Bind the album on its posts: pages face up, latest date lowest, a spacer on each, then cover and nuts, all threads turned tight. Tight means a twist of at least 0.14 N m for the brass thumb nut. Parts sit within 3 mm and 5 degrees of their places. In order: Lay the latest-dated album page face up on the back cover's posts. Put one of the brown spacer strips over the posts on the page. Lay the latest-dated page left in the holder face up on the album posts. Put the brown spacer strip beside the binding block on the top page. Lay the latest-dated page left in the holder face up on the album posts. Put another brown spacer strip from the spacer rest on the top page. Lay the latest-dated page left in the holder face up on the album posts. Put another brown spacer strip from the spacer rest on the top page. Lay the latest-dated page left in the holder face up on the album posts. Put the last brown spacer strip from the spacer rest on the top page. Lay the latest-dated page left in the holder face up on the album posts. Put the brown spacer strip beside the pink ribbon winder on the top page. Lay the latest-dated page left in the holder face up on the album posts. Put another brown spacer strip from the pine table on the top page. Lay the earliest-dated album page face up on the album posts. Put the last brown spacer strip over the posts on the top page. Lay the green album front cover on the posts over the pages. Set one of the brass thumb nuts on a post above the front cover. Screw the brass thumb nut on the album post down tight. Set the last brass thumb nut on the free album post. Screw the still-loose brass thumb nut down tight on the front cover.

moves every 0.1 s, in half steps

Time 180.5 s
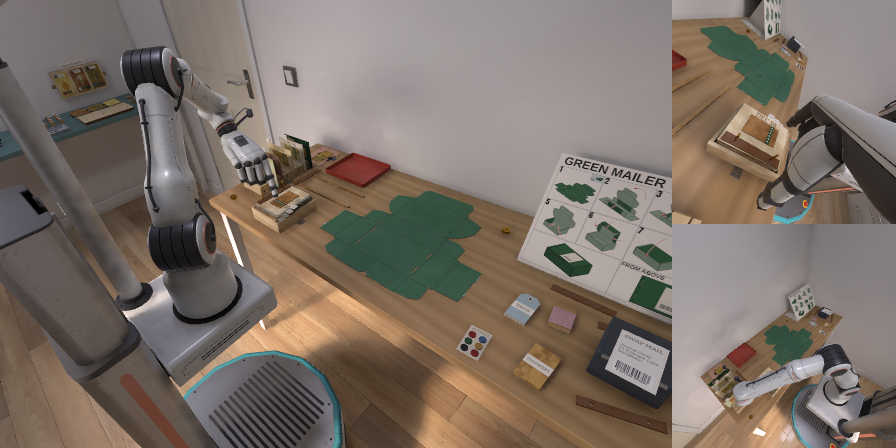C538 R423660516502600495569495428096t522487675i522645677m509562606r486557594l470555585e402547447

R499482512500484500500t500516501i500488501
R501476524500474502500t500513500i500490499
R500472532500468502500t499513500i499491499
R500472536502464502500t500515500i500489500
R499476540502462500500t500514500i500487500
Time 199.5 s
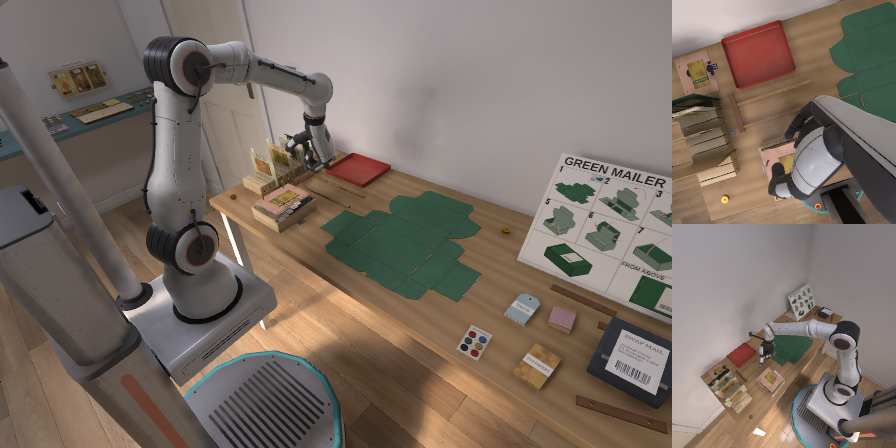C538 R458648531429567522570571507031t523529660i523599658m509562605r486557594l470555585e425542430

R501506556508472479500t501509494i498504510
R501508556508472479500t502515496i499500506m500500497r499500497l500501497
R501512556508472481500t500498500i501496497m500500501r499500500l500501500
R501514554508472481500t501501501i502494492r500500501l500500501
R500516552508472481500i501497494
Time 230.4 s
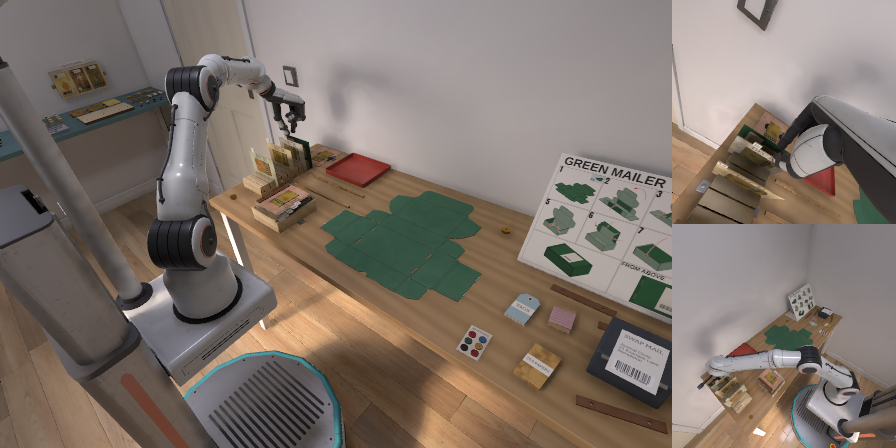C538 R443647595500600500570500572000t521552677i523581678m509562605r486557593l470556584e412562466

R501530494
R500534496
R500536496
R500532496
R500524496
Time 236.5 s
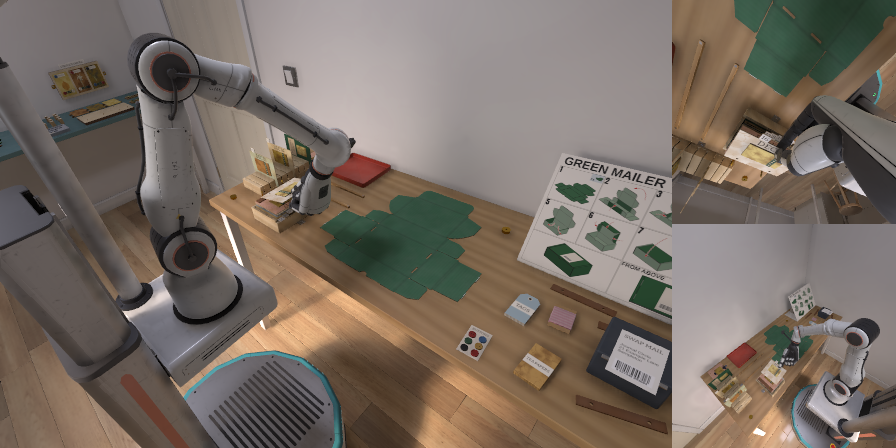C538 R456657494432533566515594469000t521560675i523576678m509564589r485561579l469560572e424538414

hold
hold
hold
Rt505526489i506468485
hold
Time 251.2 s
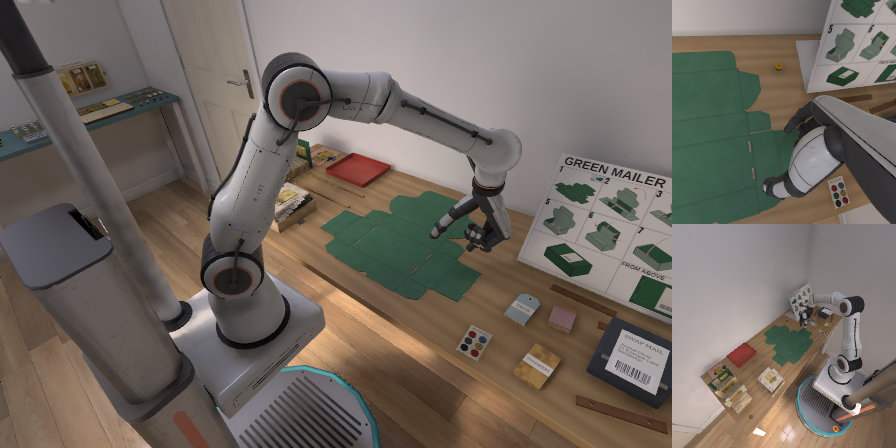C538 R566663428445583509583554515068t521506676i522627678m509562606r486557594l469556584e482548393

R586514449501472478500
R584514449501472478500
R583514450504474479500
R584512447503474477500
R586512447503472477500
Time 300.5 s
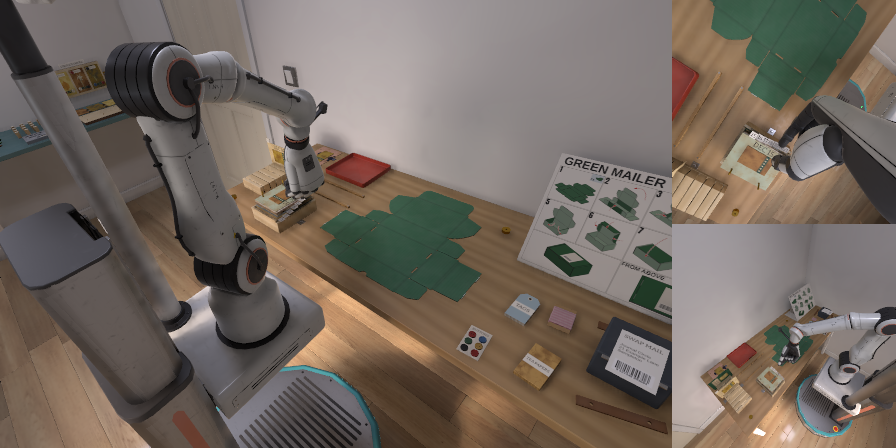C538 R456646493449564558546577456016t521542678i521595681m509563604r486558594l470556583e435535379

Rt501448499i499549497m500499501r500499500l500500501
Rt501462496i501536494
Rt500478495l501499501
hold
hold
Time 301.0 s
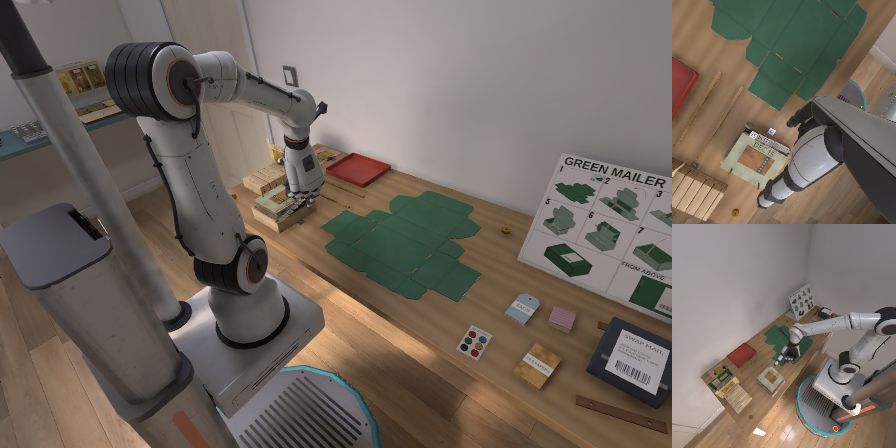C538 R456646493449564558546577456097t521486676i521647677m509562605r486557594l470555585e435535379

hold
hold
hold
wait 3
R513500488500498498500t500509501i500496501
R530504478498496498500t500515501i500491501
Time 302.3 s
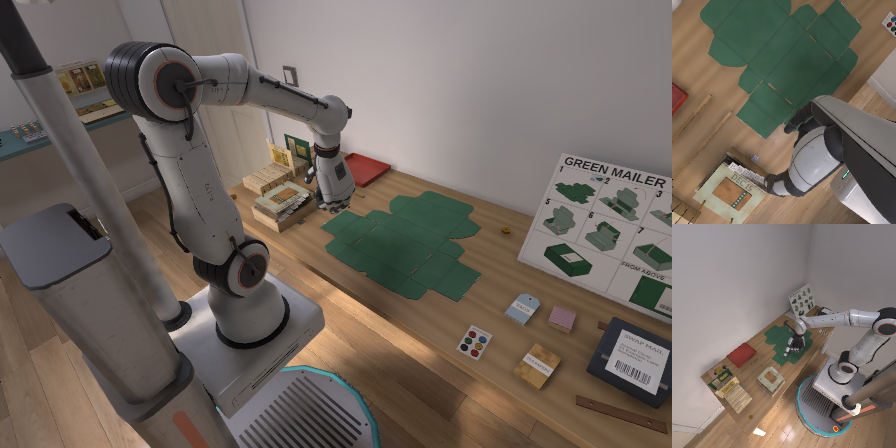C538 R479650477446569549557572461058t521514676i521624678m509562605r486557594l470555585e434535380

R589514439495486491500t500511496i500487500
R589514439497486488500t500509490i500488494
R589514439497486488500t500504496i499492494
R587512439495486489500t500499501i500495492
R589512439495486489500t500497504i500498495
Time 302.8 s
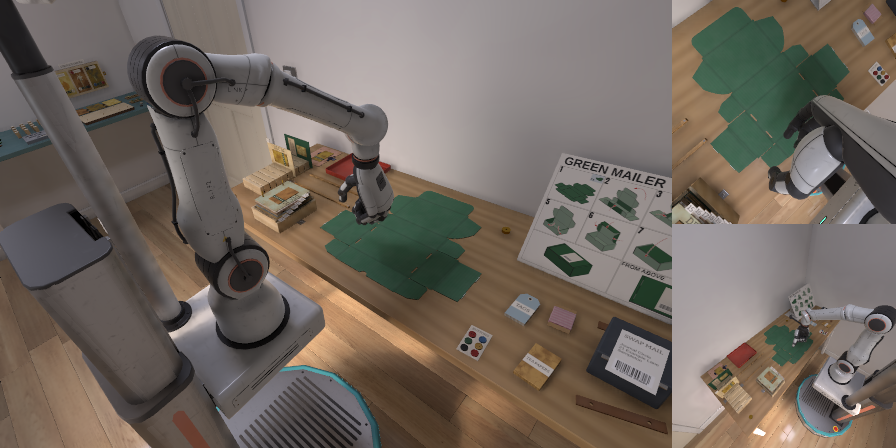C538 R503654460446574539568566468041t521523672i521608670m509562605r486557594l470555585e439535385

R589512439495486489500t500498503
R589514439495486489500t500502496
R589514439495484489500t500504497i500498499
R589514439495484489500t500505499i500495499m500500497r500501498l500501498
R589512439497486488500t500500499i500501500m500501500r500501500l500501500
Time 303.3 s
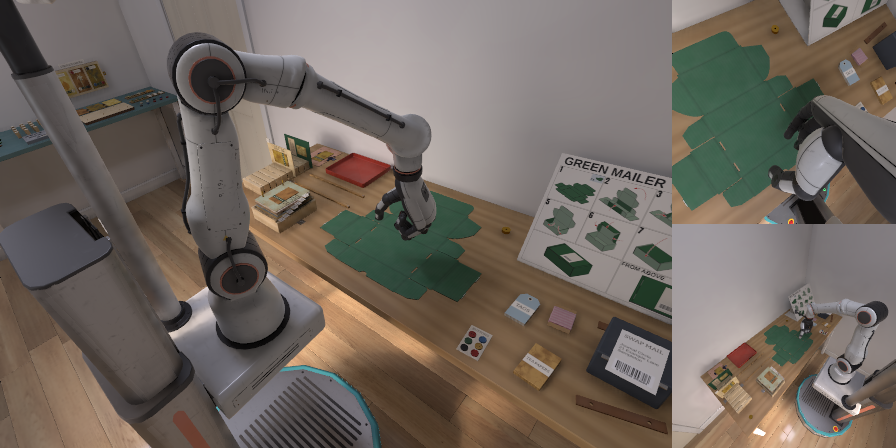C538 R528658443447580529577559477036t521526671i521605667m509562604r486557593l470556584e449536389

R589512439497486488500t500500496i500502501m500500501
R589512439495486489500r500500501l500499501
R589512439495486489500
R587512439495486489500
R587514439497484488500
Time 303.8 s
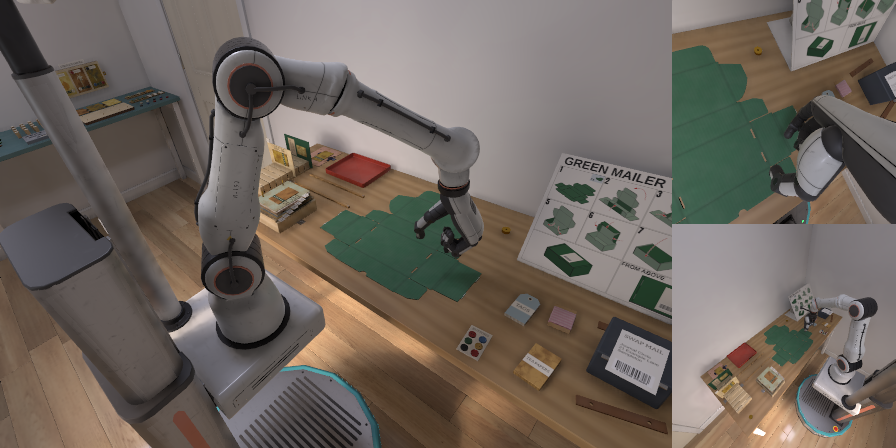C538 R552662426451585519584552487038t522526667i521608668m509562606r486557594l469555585e464540390

R587514439497484488500
R589512439497486488500
R587512441495486489500
R587512439495486489500
R587512439497486488500
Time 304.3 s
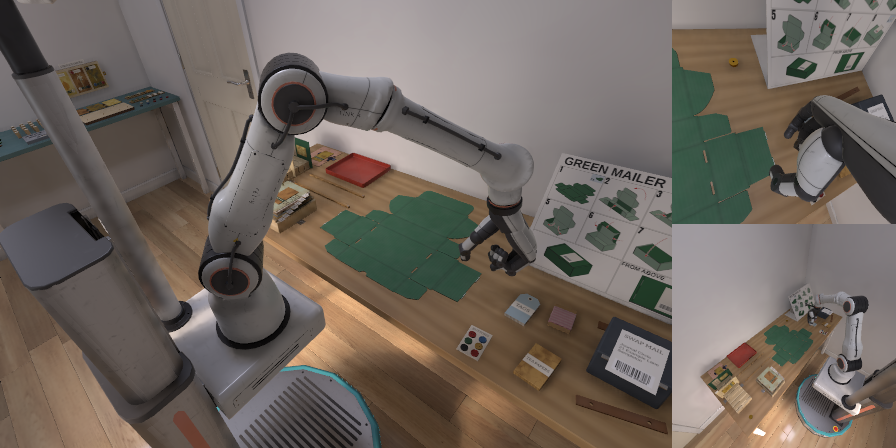C538 R576666408456589510589545498038t522526667i521608668m509562606r486557594l469555585e480546388

R589512439497486488500
R589512439496484486500
R587512439496484486500
R585512439497486488500
R587512439497486488500
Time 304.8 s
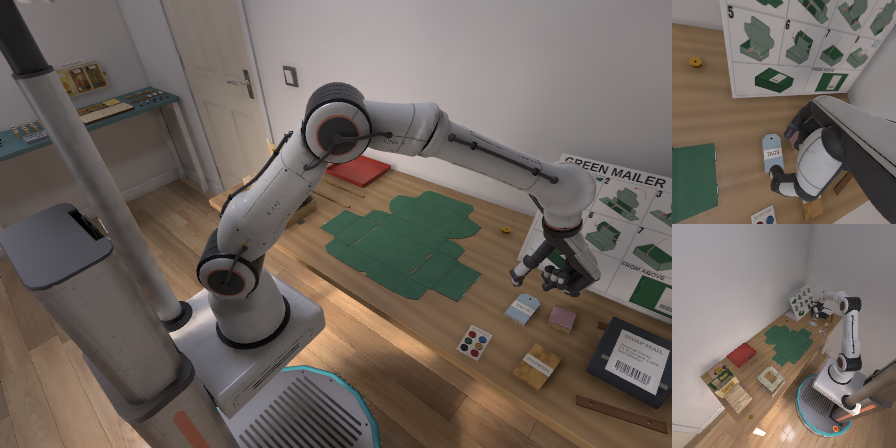C538 R600670391463593501592537510038t522526667i521608668m509562606r486557594l469555585e496557383

R587512441497486488500
R587512441497486488500
R586512441497486488500
R576510448497486488500
R558506461497490490500
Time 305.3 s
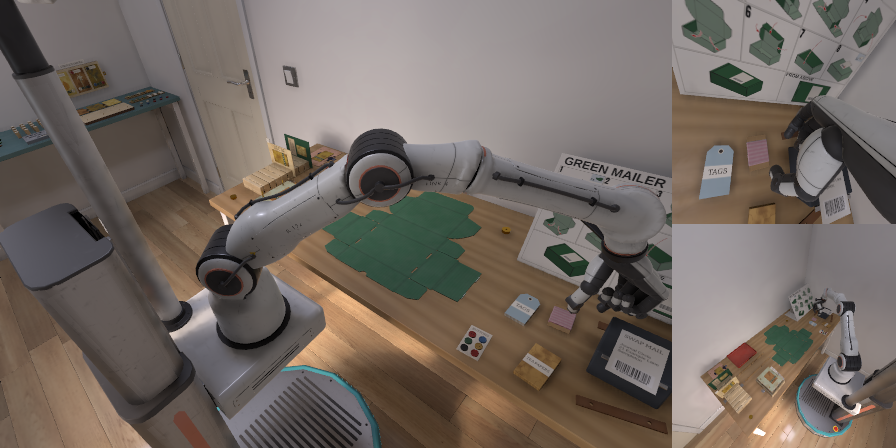C538 R623674375470595494593530522038t522526667i521608668m509562606r486557594l469555585e511575376

R537504475499494492500
R519500488
hold
hold
hold
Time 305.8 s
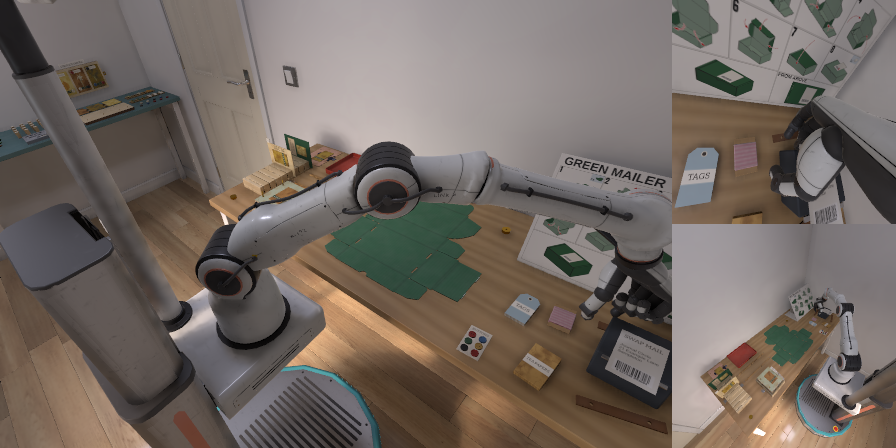C538 R627675373473596494593528523038t522526667i521608668m509562606r486557594l469555585e513580375

hold
hold
hold
R496496502
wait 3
R496500498498500500500t500498503i500503505
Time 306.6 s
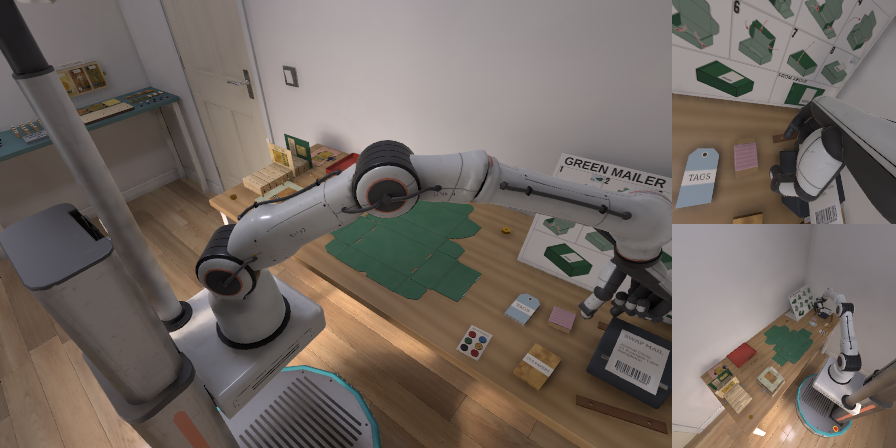C538 R627674373473596494593528523038t522526667i521608668m509562606r486557594l469555585e513580375

R496502500494500501500t500494509i500505509
R496504500490498499500t500492508i500505507
R494506501488498499500t499494505i500506504
R494506501488500499500t500497502
R494506503488500499500t501498501
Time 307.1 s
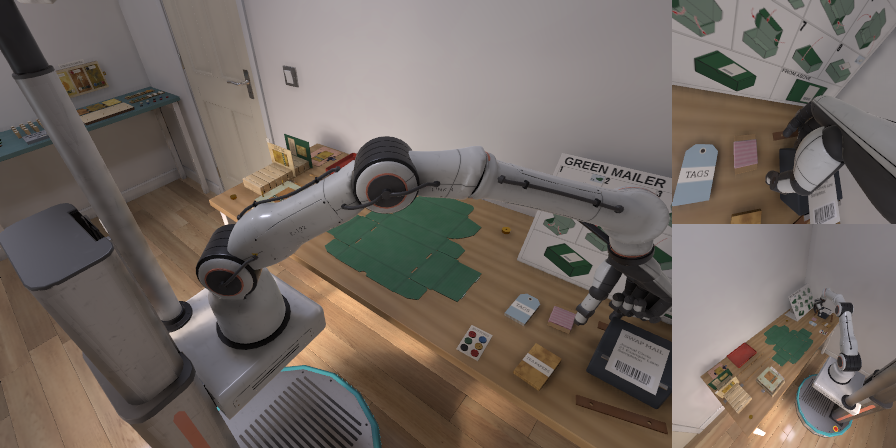C538 R626676373473595485593530521051t521517676i521617678m509562606r486557594l469555585e513579377

R494506501490500501500t504498500
R496504500492500501500t500499500
hold
hold
hold
R498500498
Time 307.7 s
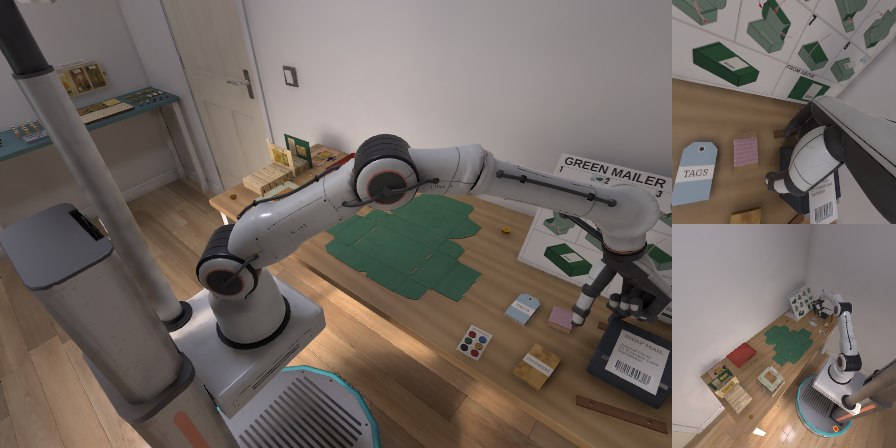C538 R626678372472594480593531519053t522515676i521617678m509562606r486557594l469555585e513579379

R498504498
R498508498
R498510498
R498508500
R498496500
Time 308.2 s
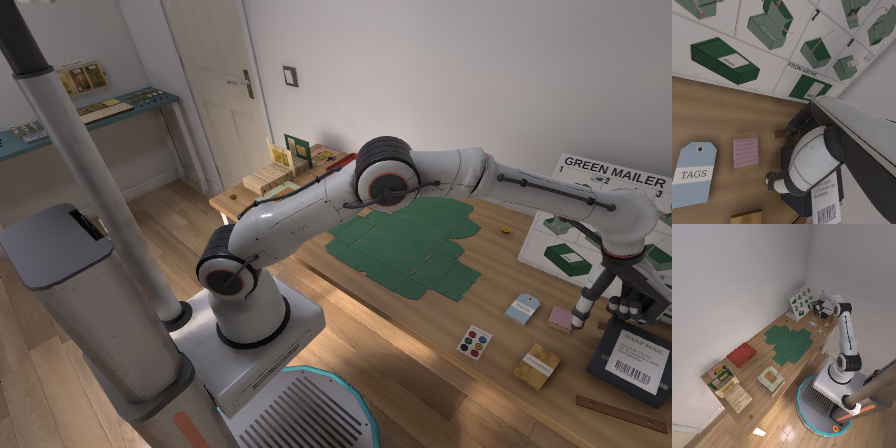C538 R626680372473594480593531519053t522515676i521617678m509561604r486557594l469555585e514580379

R496496500
hold
hold
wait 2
R497496504490502501500
R497494508480504502500
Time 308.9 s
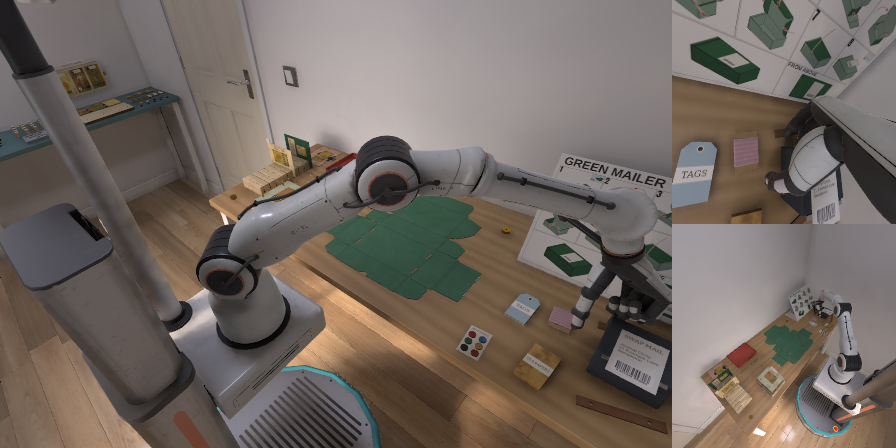C538 R626679372472593478593532518053t522515676i521617678m509562606r486557594l469555585e514580380

R500494514474504503500
R501496512472506503500
R499498510478504501500
R499500506486502500500
hold
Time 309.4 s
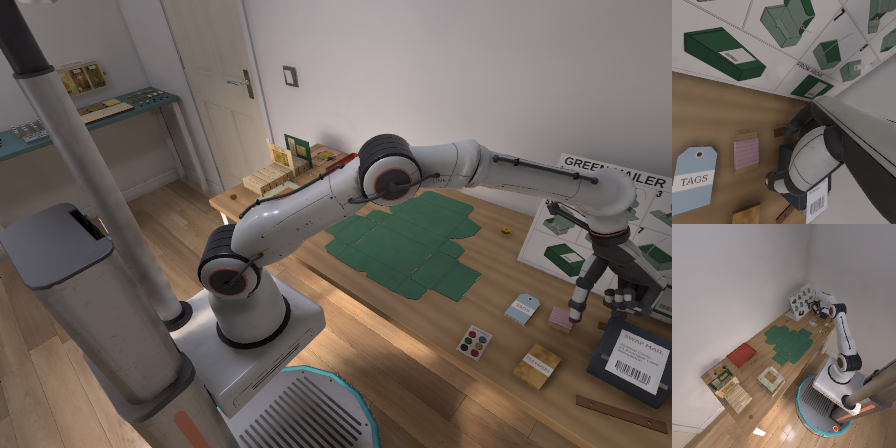C538 R626679374469587461593536507053t522515677i521617678m509562606r486557594l469555585e515582387

hold
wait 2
R498498500
R498502500
R498506500498500502500
R498508500
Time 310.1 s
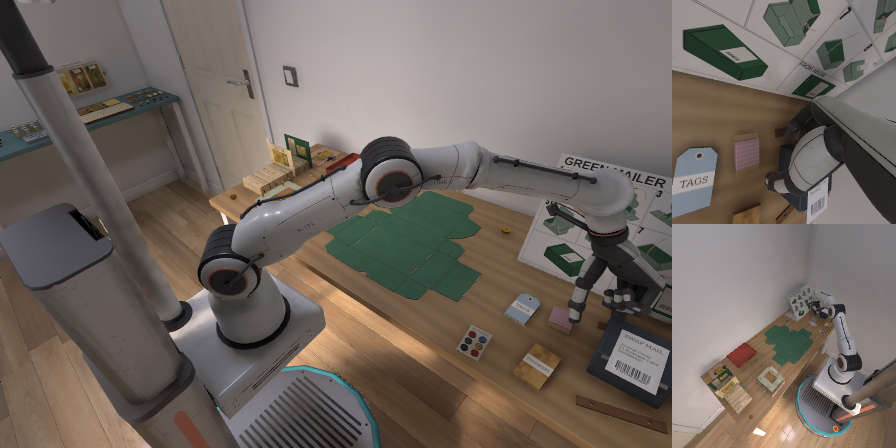C538 R626680374468586460592538507053t522515677i521617678m509562606r486557594l469555585e516584387

R498508500500500500500
R496506498
R496496498
hold
hold
hold
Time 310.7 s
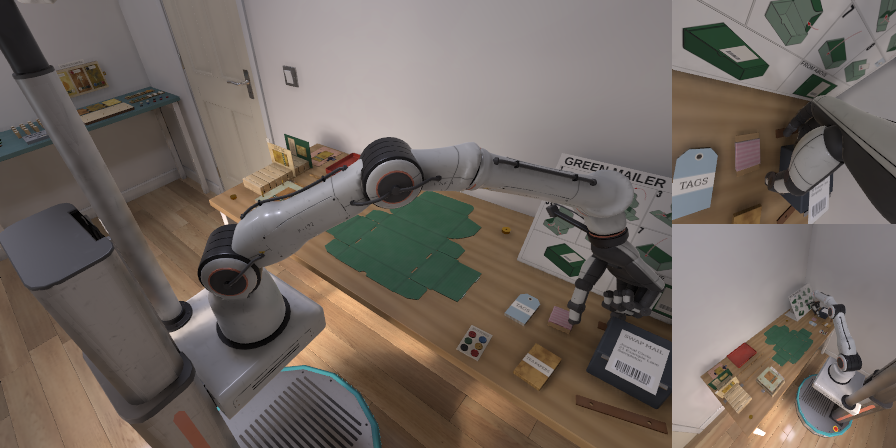C538 R626681374468586460593537507053t522515677i521617678m509562606r486557594l469555585e516584387

hold
R498498500
hold
R496502500
R496504500
R494504501
R492504503
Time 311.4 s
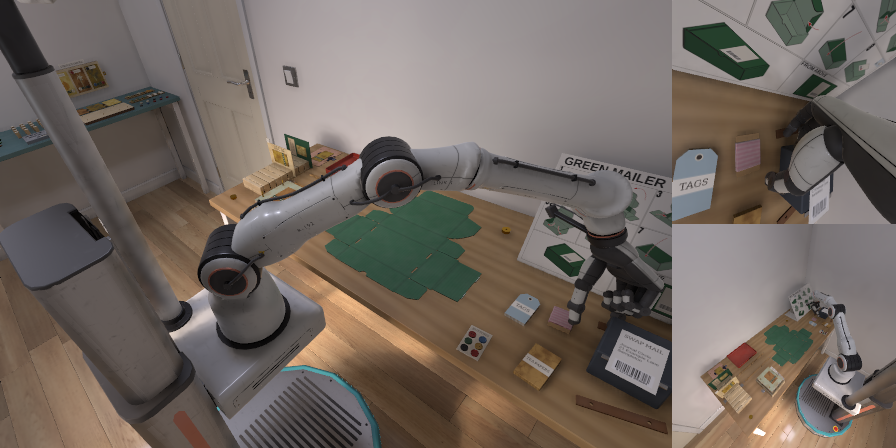C538 R626681374469586460593537507053t522515677i521617678m509562606r486557594l469555585e516584387

R491504505
R487502508
R483502510i502501501
R483504512
R488504516
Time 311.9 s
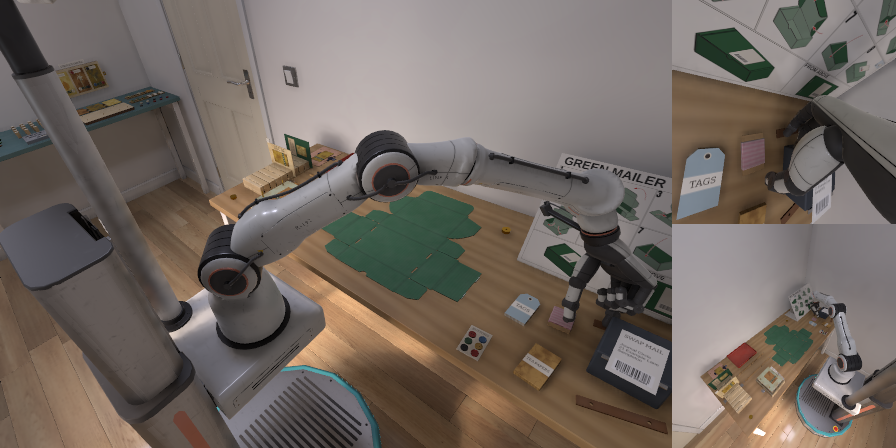C538 R624681376469586460593536506053t522515677i520617678m509562606r486557594l469555585e514581388

R492504521
R495504525
R495502527i503501500
R495502527
R495504525i502502500
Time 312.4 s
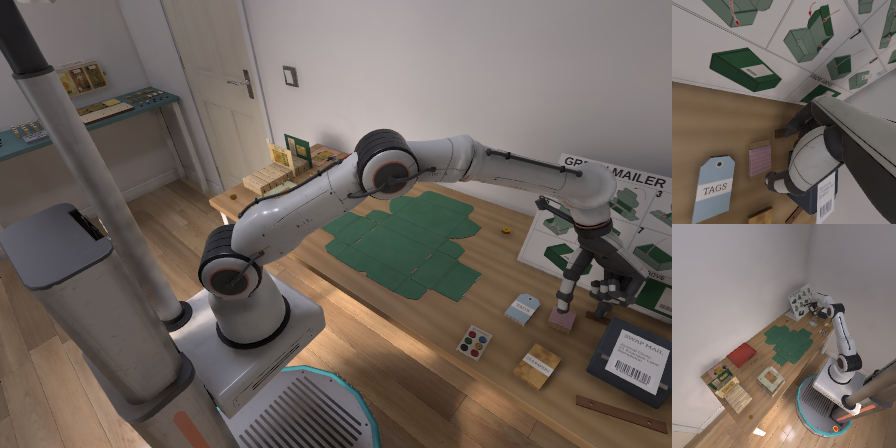C538 R624681382469586460593536506052t522515677i522615678m509562606r486557594l469555585e514582391

R495504525i501503500
R495502527
R495502527i501504500
R493502523
R486502520
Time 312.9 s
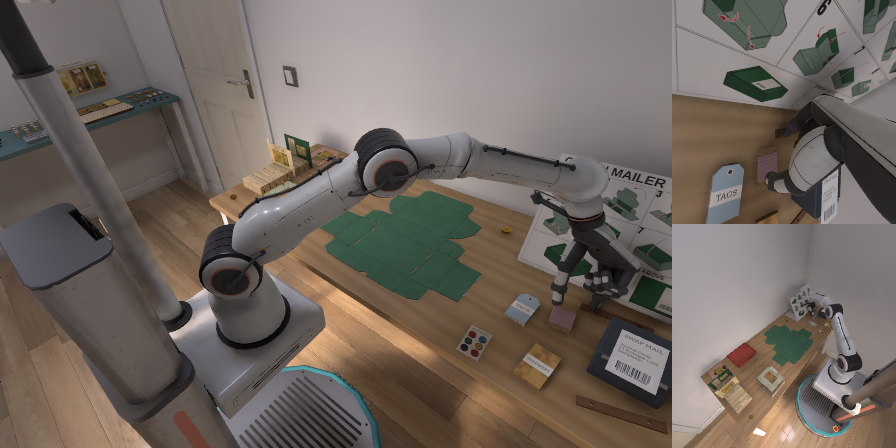C538 R623681388469586460593536506053t521515677i522617678m509562606r486557594l469555585e514582393

R480502519i500504500
R476504519
R474504517
R474502517
R474502515i502499501
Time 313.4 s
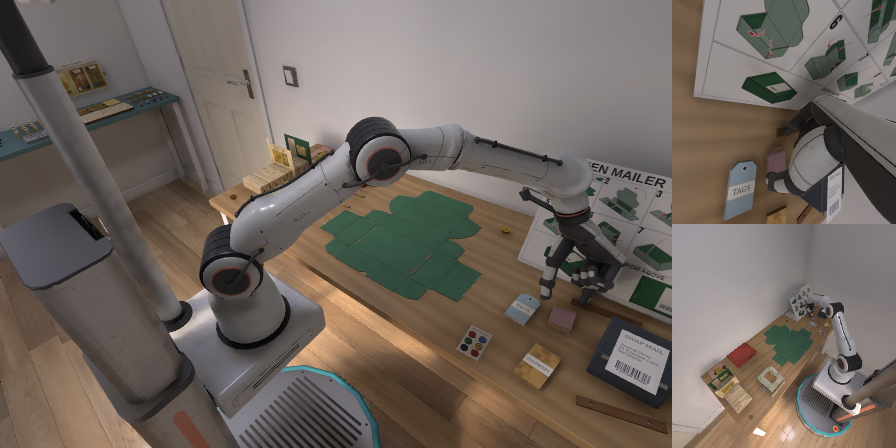C538 R619681393469586460593536507054t521515677i521620678m509562606r486557594l469555585e511577395

R474502517
R472504518i502498501
R472504518i501498500
R472504518
R472504516i501498500
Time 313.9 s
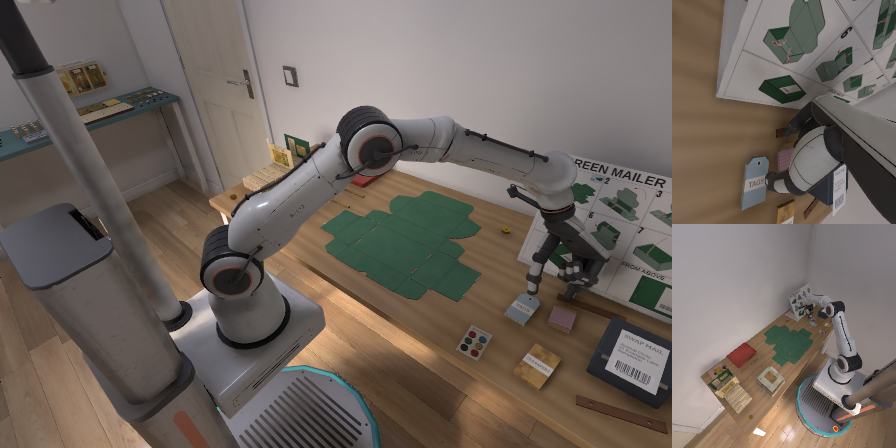C538 R613681397469586460593536507053t521515677i521618678m509562606r486557594l469555585e508573397

R474502515
R481502510
hold
hold
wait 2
R492502501
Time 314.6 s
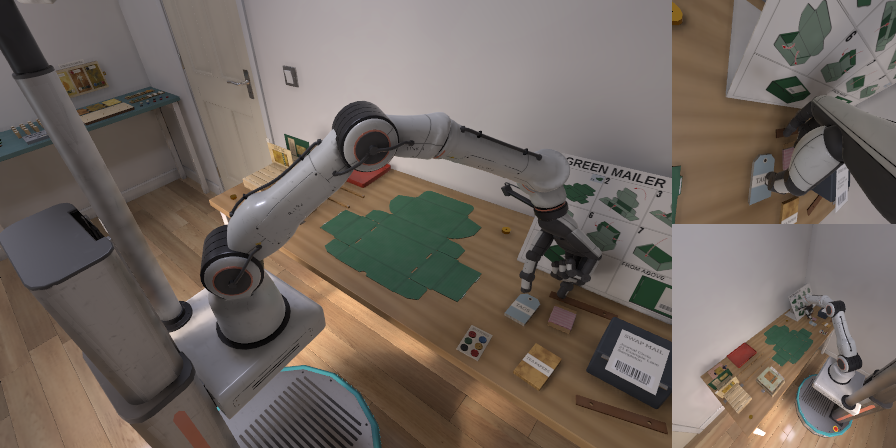C538 R611681399469586460593536507053t521515677i521617678m509562606r486557594l469555585e506571397

R489502505500500504500
R483502510
R479502513500500504500
R474502515i502500500
R470502518
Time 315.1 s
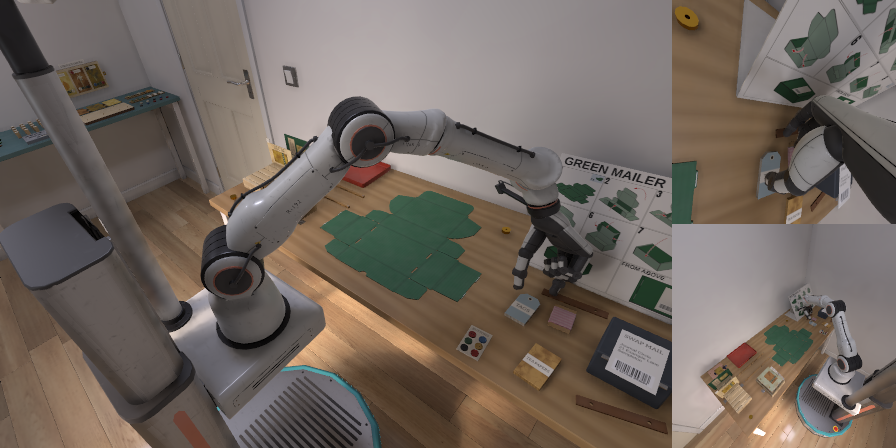C538 R606681402468586460592538507053t521515677i521617678m509562606r486557594l469555585e505569398

R466502520
R466502522
R466502522
R468502522
R469502524
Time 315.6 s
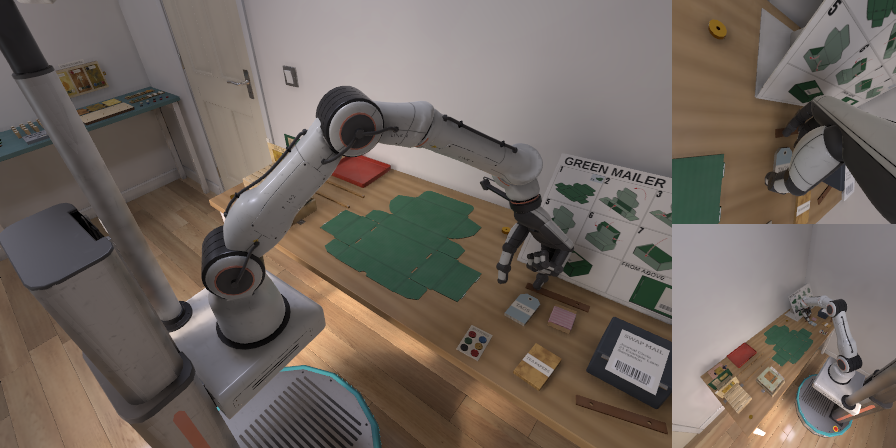C538 R599680408468586460592537507053t521515677i522617678m509562606r486557594l469555585e500564400

R469502524i500501500
R469502524
R469502524
R469502524
R468502522
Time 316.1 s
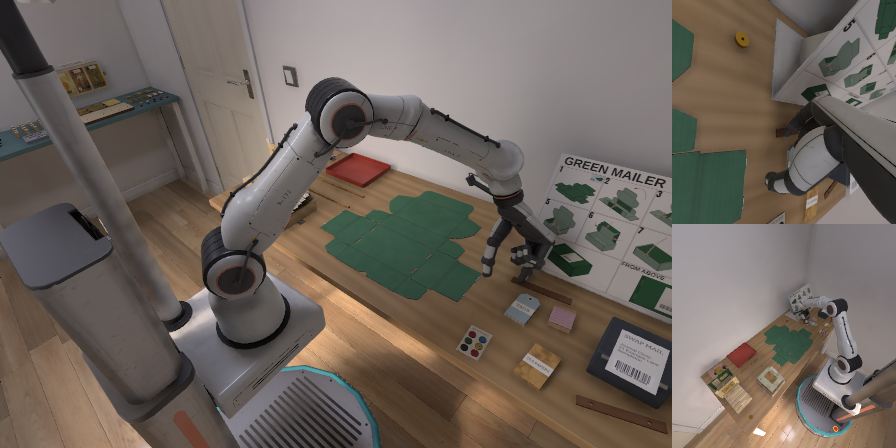C538 R592680414468586460592537507053t521515677i521617678m509562606r486557594l469555585e496561403

R468502522
R469502524i501500500
R471502524
R471502526
R469502526
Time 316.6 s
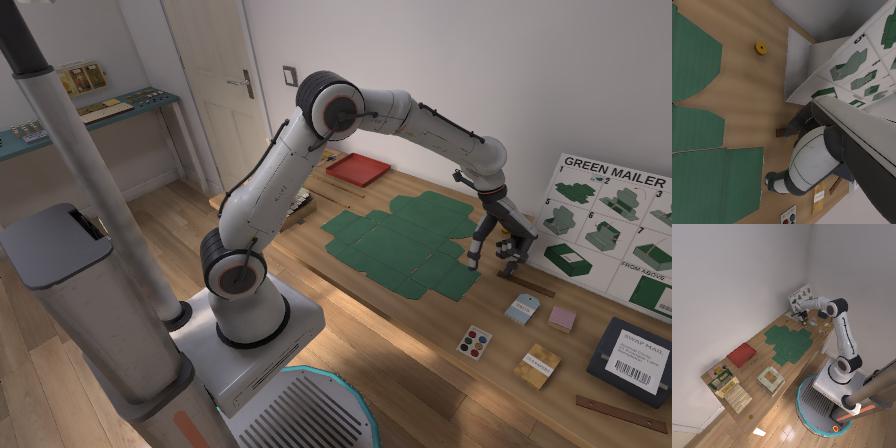C538 R585680420468586460592538507053t521515677i521617678m509562606r486557594l469555585e493558405

R469502524
R469502524i501500501
R469502524
R471502524
R469502524i501499500
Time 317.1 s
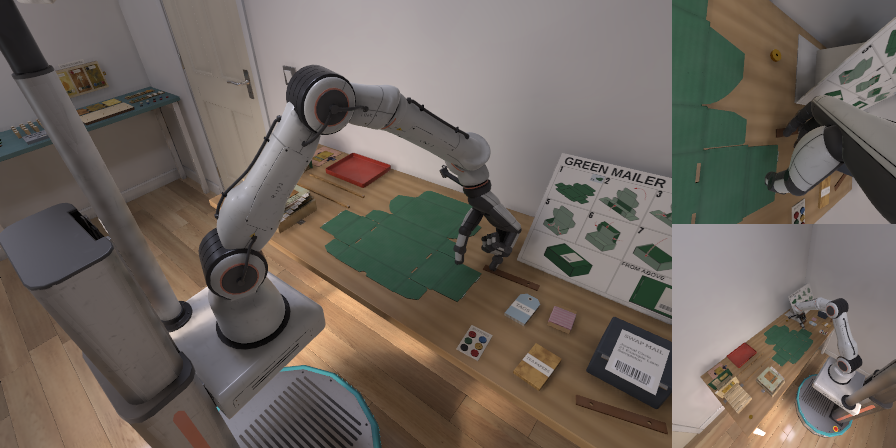C538 R578680427468586460593537507053t521515677i521617678m509562606r486557594l469555585e489556407

R476502517
hold
R494502501
hold
Rt500501500
R496500498t500505499
R498494498t500509493
